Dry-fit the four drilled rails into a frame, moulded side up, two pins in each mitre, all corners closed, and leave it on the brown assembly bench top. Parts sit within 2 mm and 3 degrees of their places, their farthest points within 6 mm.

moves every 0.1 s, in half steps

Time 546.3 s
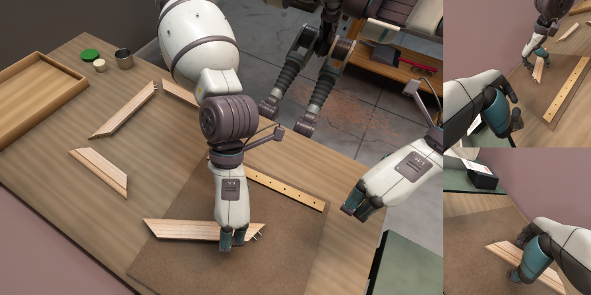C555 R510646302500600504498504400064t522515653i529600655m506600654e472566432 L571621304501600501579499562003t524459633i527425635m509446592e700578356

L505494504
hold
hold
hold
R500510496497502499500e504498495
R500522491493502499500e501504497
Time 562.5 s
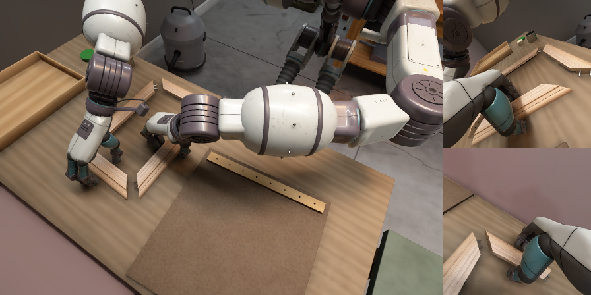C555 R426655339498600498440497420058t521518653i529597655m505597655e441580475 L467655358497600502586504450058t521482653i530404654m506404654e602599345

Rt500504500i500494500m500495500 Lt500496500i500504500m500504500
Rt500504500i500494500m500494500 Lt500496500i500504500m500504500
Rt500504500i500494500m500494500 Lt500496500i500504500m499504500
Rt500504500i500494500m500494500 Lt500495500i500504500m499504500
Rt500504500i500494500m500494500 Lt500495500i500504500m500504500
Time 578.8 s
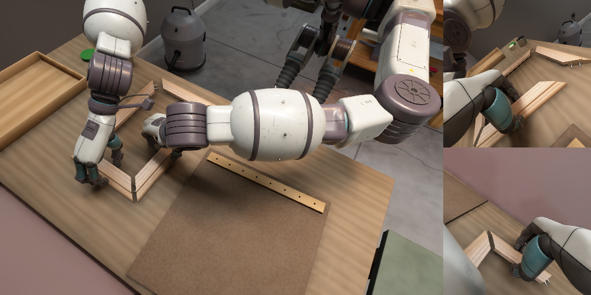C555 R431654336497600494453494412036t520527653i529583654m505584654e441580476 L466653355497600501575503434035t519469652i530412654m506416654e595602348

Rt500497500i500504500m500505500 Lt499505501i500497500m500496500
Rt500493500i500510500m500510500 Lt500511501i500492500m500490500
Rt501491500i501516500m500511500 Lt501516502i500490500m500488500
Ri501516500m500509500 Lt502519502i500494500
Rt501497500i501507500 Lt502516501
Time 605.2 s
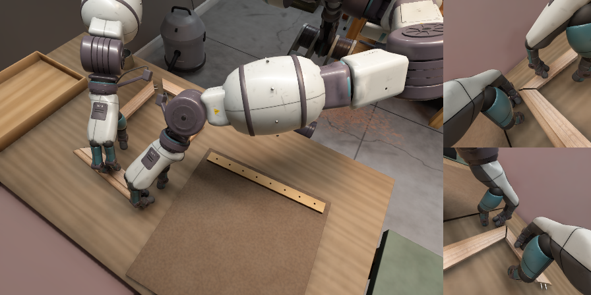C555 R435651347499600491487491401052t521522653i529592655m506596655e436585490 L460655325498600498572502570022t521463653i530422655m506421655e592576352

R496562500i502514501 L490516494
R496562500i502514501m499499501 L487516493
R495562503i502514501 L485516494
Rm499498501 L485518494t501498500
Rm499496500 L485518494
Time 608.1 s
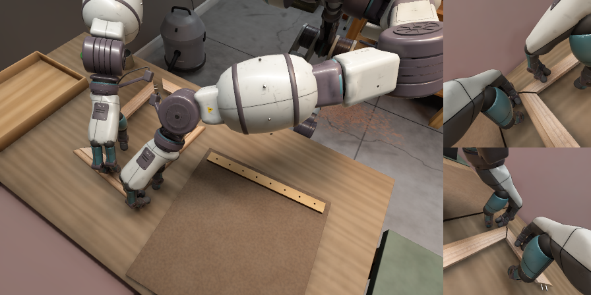C555 R435651347498599489487489401053t521522653i530595654m505594654e436585491 L457655325498600498570503571020t521462653i530422655m506421655e588576354

Ri500503501 L482520501
L480520502502494499500
Ri500503502m501492501 L480522504502492499500
L480522504502508499500
Rm501493501 L483522502502514499500t501501500e499508498
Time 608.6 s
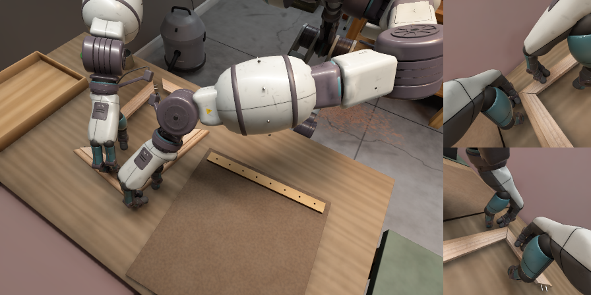C555 R435651347498599489487489401051t521522653i530595655m506593655e436585491 L456655325498600498572503569023t520465654i529421655m506421655e588578354

L483522502502504499500t501500500i503493501e493502504
Rm501494500 L483522502500498500500e489498506
Rm501496500 Lt501499500
L484522504502502499500t502498500
Ri501503500m501496500 Lt502498500
Rm500497500 Lt502497500i502494502
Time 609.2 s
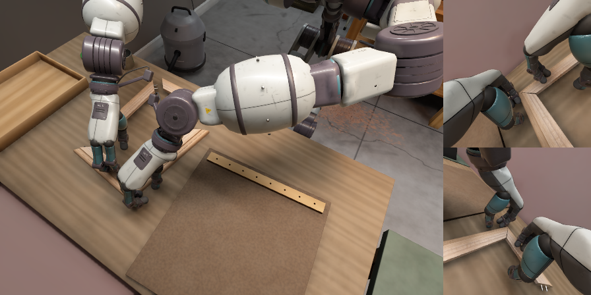C555 R435651347498599489487489401051t521522653i530595655m506592654e436585491 L456655325498600498571503571023t520465654i530421654m506421655e587577354

hold
Ri501502501m500498501 Lt503497500
hold
Rm500499501 Lt502498499i503494501
hold
Ri502501501m500500501
Rm500500502 L486522503t499501500
Ri502501502m499501502 L493522499i502494502
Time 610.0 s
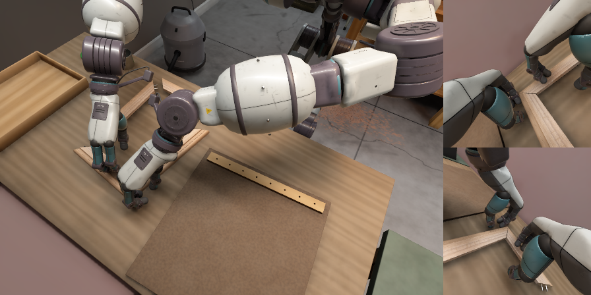C555 R435651347499599490487489401051t521522653i530595654m507592654e436585491 L456655325498600497571503571019t523461653i530422654m506421655e587577354

Rm499501502 L501522502
Ri501500501 L510522506
Rm499501502 L514522513
Ri501499501m499502502 L517520518i500501500
L512522521t499502501i500505499
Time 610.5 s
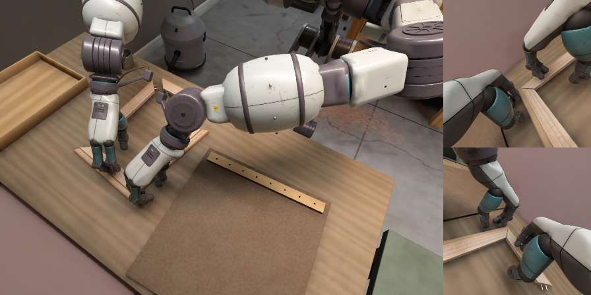C555 R435651347499599489487489401052t521522653i530596655m506592654e436585491 L460655328497600497571504570024t522461653i532413657m506421655e592575352

Ri501499501m499503502 L499522519i499507499
Ri501498501 L489520513i499507498
Rm499503502 L482520510t500504501i499506498
Rm499504502 L480520509t501505501i500506498e483502507
L481522506e483502507
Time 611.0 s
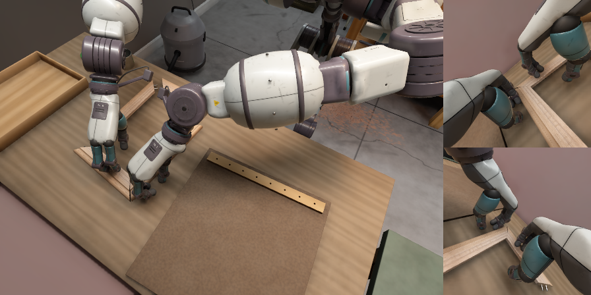C555 R435651347499599489487489401051t521522653i530595655m506592654e436585491 L460655330498600498571503570019t519461653i529422654m506421655e592574353

Ri501498500m499505502 L482522505
Lt503503501
Ri502497500m499506502
Lt504503501i502501500
Rm499507503
Lt505502501i502500501
Rm500508503
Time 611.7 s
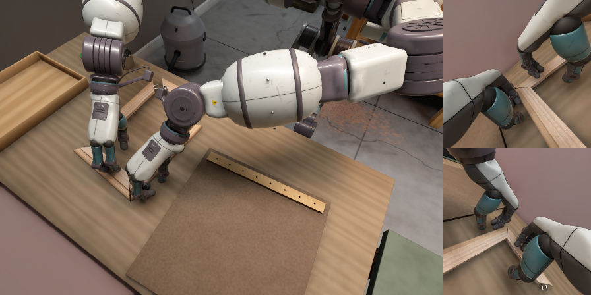C555 R435651347499599490487489401051t521522653i530595654m506592654e436585491 L460655330499600498571503571020t520463653i529424654m506421655e591574353

Ri502496501 Lt505502501i502499501
Rm500509503
Rm499509503 Li502498500
hold
Ri501495501m499509503 L489522504t503501500i502498500
Rm499509503 L494522497
Rm499510503 L492522489i502498501
Ri501494500 L487522480
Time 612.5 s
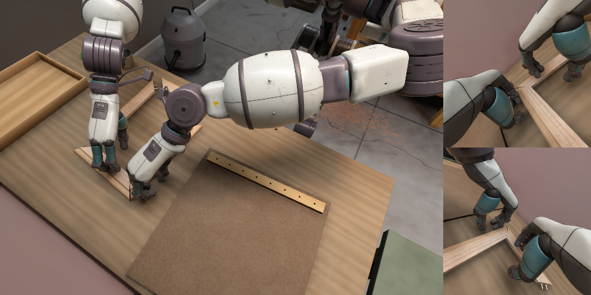C555 R435651347499599489486489402052t521522653i530596655m506594654e436585491 L460655330498600498571503570021t523463653i531423654m506421655e591574353

Rm499509503 L481522478
Ri501492500 L477522483t499498500i500496501
L476522490t498496500
Ri501492500 L477522495t497495499i500495501
Ri501491499 L476522497t498494499i500493501
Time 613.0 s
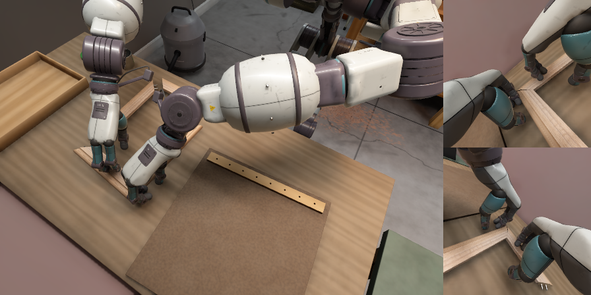C555 R435651347499599489486489402052t521522653i530596655m506594654e436585491 L458655327499600499571502570022t523466654i530426654m506421655e589576353

L477522499t498494499
L479522500t499494499i501490502
Ri501491500 Lt499495499i501488503
Rm499511503 Li502486504
Rm499511504 Li502485504
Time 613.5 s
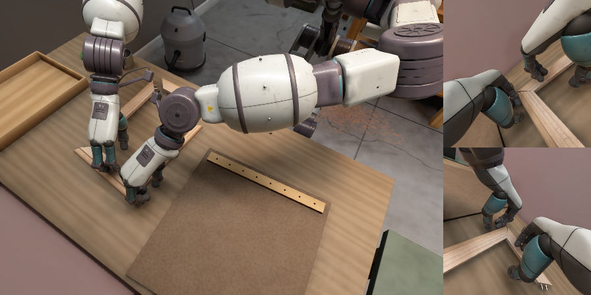C555 R435651347498599490486489402052t521522653i530595655m506593654e436585491 L457655327498600498571503570015t521460653i529428652m506421655e588577354

Li502484504
Lt500502500i502484504
Ri501490499 Li502483504
Rm500511503 Lt500503500i503483503
Li503484503
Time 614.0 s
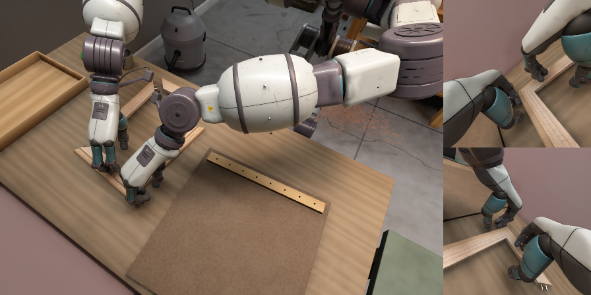C555 R435651347498599490486489402052t521522653i530595655m506593654e436585491 L457655327498600498571503570019t521462653i529423654m506421655e589577354

Li503484503
Ri501490500m500512504
L481522503502500499500e488498507
Ri501489500 L480522504502494499500
L479522503502498499500
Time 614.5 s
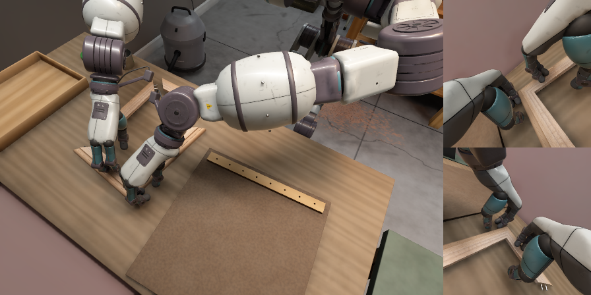C555 R435651347498599490486489402052t521522653i530595655m506594655e436584491 L457655327498600497568504573020t521462653i529422655m506421655e588575354

L479522503502514499500
Ri501489499 L479522503504514498500
L480522504504496498500i504485503
L478522505i504485503
L478522505502502499500
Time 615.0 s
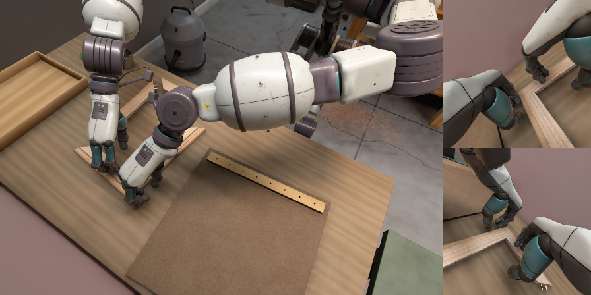C555 R435651347498599489486489402052t521522653i530595655m506594655e436584491 L456655326498600497569503573020t521462653i530422655m506421655e587576355

L480522504502508499500i504485502
Ri500489498 L482524505504508498500
hold
Rm500512503 L481522506
Ri501489499 L481522506502504499500
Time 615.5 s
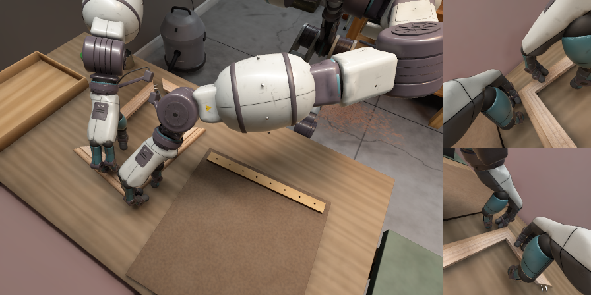C555 R435651347498599490486489402051t521522653i530594654m505594654e436584491 L456655326498600497570503571021t521462653i530421655m506421655e587577354

Li504487503
hold
hold
Rm500513503 L489520501i504487502
L499518498
L508514493i503488502e517494493
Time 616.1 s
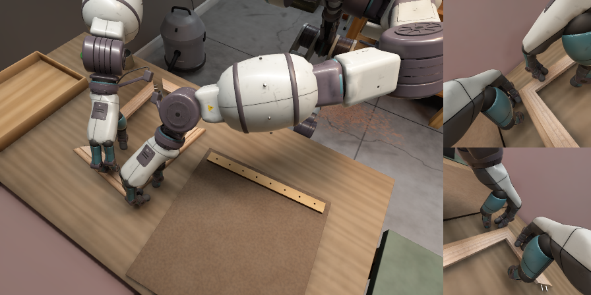C555 R435651347498599489486489402052t521522653i530595654m506595654e436584491 L457655326498600497571504570023t521462653i532416656m506421655e589576354

L512510489i502491502e517490493
L508510489i501497501
Li499503500
Ri501488500m500510504 Li497510498
Li498511498
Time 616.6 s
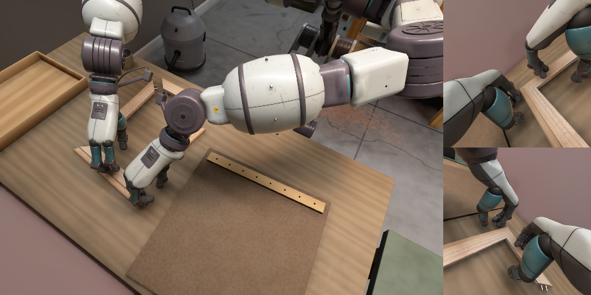C555 R435651347499599489486489402053t521522653i530594654m506596654e436584491 L460655326498600498572503570025t521462653i532414657m506421655e591575353

Li498509498
Rm500509503 Li499504499
Ri500489499
hold
Rm499509503
hold
Rm500508503
hold
Rm500508503
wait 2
R497556504i501490498m500508503 L495500491
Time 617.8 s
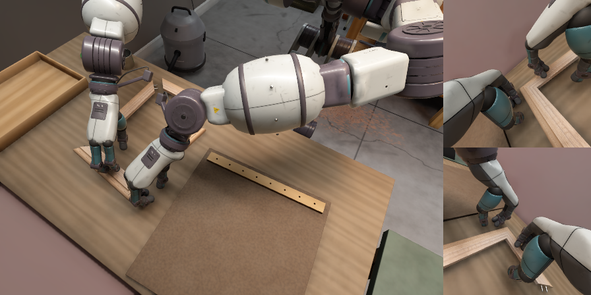C555 R435651347498599489486489402052t521522653i530593655m506595655e436584491 L460655326498600498572503570020t521462653i530422655m506421655e592575353

R496540505 L495488491
R496524505i501490498m500507503 L497468495
R497508504i500495499 L501456502t500502501i500497500m500498500
R497492504i499505501m499505503 L505456527502502499500t500506501i500494500m500494500e512464505
R498478505i499509501m499503501e504482495 L510468556502504499500t501509500i500491500m500491500
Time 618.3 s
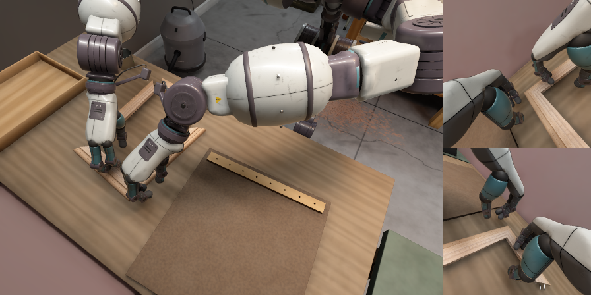C555 R435650348499600495487495401050t521522653i530585653m506600657e436583490 L460646327498600498572502570025t521464653i530419655m506419655e594570353

R502464517506492499500i499508501m499500500 L514482584500506500500t501511500i500489500m500490500
R507458533503482501500t500499500i500506501m500495498 L520490599500506500500t500511500i500489500m500490500
R505476559503468501500t500495500i500507500m501498497 L521500605500506500500e512472505
R502494579504456500500t500493500i500508500m501502498 L518500604500506500500t500504500e505470509
R502506590504450500500 L517502605502506499500e501482506
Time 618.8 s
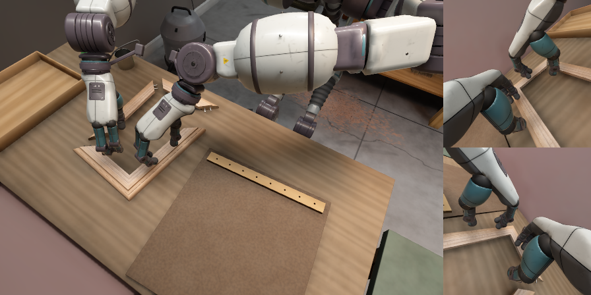C555 R435643360498600498508499400060t521518653i530598654m506599655e435583500 L465643352497600498575504566051t521478653i530406655m506406655e598561354

R504506591504448500500 L517502605502506499500e502512495
R503504589504446500500 L518502604502508499500
R505504588506446499500 L520502603502508499500
R504506591506448499500 L520500603501506497500e484484513
R504504591506448499500 L518502604501504497500e478478519
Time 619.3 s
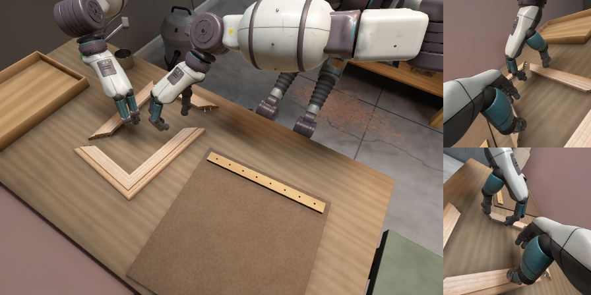C555 R436644383497600500553502415066t521515653i530601654m506602655e433590515 L469643379497600498579504561052t521478653i530406655m506406655e597560355

R504504591504448500500 L518504604e473480522
R504504587504450500500 L520506603502502499500e471482523
R502504574506456499500 L521506600e468510513
R503502560506464499500 L520504599e466530505
R503504542504474500500 L517508584
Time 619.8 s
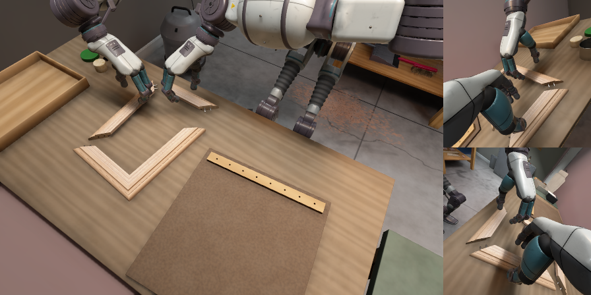C555 R437644404496600501583504444066t521515653i530601654m506602655e433593524 L474644407497600498580503560052t521478653i530406655m506406655e589560359

R501502527504484498500 L512504567
R501502513 L509504550
R500502504502498499500 L506502531
L503502514
L502502504500500500500
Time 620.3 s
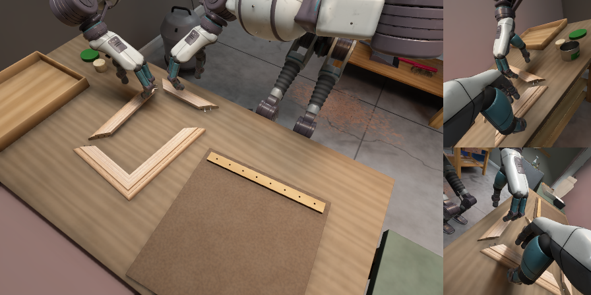C555 R437644408496600502587504451066t521515653i530601654m506602655e433593525 L476644419497600498580503560052t521478653i530406655m506406655e584560361

hold
L500500500
hold
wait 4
L502498504
L503494505
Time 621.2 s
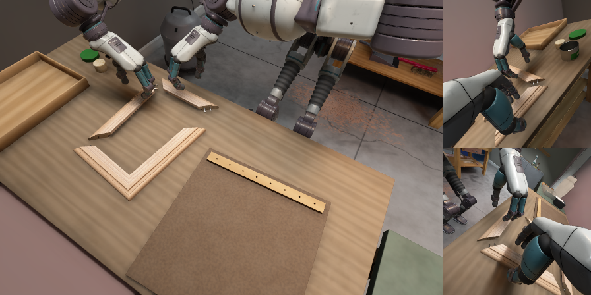C555 R437644408496600502587504451066t521515653i530601654m506602655e433593525 L477644419497600498580503560052t521478653i530406655m506406655e584560361

L505494504
L504496503
hold
hold
hold
R500510500498500496500 L497516499e495502503
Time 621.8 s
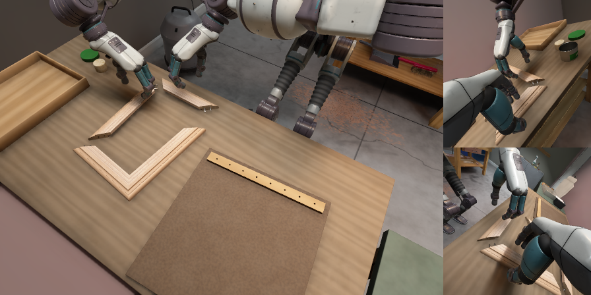C555 R437644408496600502587504451066t521515653i530601654m506602655e433593525 L477643419497600498580503560052t521478653i530406655m506406655e584560361

R499518498496500493500 L499532498e492508502
R499524498495502491500 L500532500e491514500
R499522498493502492500 L500522500
R502514499 L500516500498500501500
R500506500498500496500 L500514500
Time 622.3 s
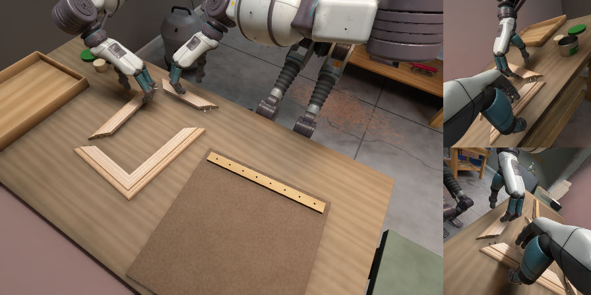C555 R437649407502600498587497450066t521515653i530601654m506602655e433596526 L477649419497600498580503560052t521478653i530406655m506406655e583562361

L500514500
L500516500
Lm500499500
R499502498
hold
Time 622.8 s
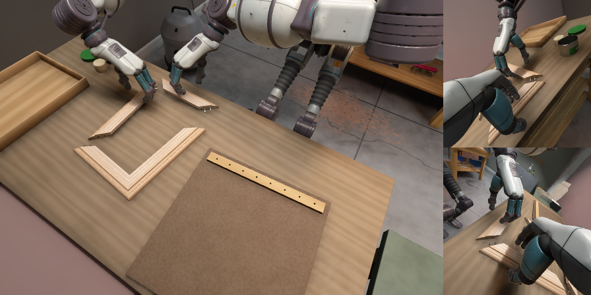C555 R438649407503600498587496450066t521515653i530601654m506602655e433596526 L477650419495600497580506560052t521478653i530406654m506406654e582563361

hold
R497518499
R497532499e500500500 Lm500498500
R497532499e500502500
R498520496
